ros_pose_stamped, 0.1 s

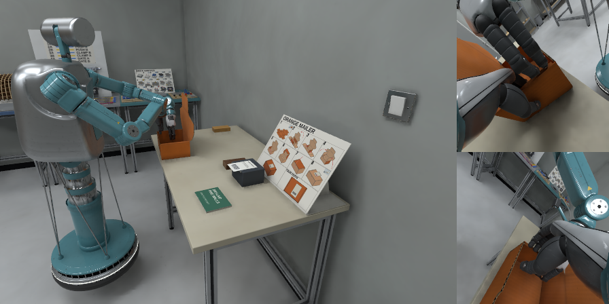R 451 97 884, 1 3 -100, 13 99 3, 35, tips 15 21 125, 21 70 124, 4 71 124. L 514 123 822, 0 -6 -100, 0 100 -6, 4, tips 16 -41 122, 21 -60 124, 4 -61 123. Base. Camera 309 -1383 1366, 33 86 -40, 93 -36 1
right_pose: {position: {x: 0.4505, y: 0.0971, z: 0.8838}, orientation: {x: 0.063, y: 0.998, z: 0.014, w: 0.003}}
right_gripper: {position: 0.0349}
right_thumb: {thumb_x: 0.0154, thumb_y: 0.0207, thumb_z: 0.1247}
right_index: {index_x: 0.0212, index_y: 0.0703, index_z: 0.1240}
right_middle: {middle_x: 0.0039, middle_y: 0.0708, middle_z: 0.1244}
left_pose: {position: {x: 0.5143, y: 0.1233, z: 0.8223}, orientation: {x: 0.002, y: -1.000, z: 0.028, w: 0.001}}
left_gripper: {position: 0.0043}
left_thumb: {thumb_x: 0.0159, thumb_y: -0.0409, thumb_z: 0.1215}
left_index: {index_x: 0.0208, index_y: -0.0596, index_z: 0.1241}
left_middle: {middle_x: 0.0042, middle_y: -0.0608, middle_z: 0.1233}
base: {forward: 0.0000, left: 0.0000, turn_left: 0.000}

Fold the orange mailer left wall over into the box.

right_pose: {position: {x: 0.4502, y: 0.0935, z: 0.8692}, orientation: {x: 0.063, y: 0.998, z: -0.001, w: 0.000}}
right_gripper: {position: 0.0396}
right_thumb: {thumb_x: 0.0155, thumb_y: 0.0205, thumb_z: 0.1248}
right_index: {index_x: 0.0212, index_y: 0.0749, index_z: 0.1260}
right_middle: {middle_x: 0.0039, middle_y: 0.0744, middle_z: 0.1254}
left_pose: {position: {x: 0.5154, y: 0.1238, z: 0.8166}, orientation: {x: 0.002, y: -1.000, z: 0.027, w: 0.002}}
left_gripper: {position: 0.0000}
left_thumb: {thumb_x: 0.0182, thumb_y: -0.0543, thumb_z: 0.1161}
left_index: {index_x: 0.0202, index_y: -0.0498, index_z: 0.1206}
left_middle: {middle_x: 0.0045, middle_y: -0.0545, middle_z: 0.1204}
base: {forward: 0.0001, left: 0.0000, turn_left: 0.000}
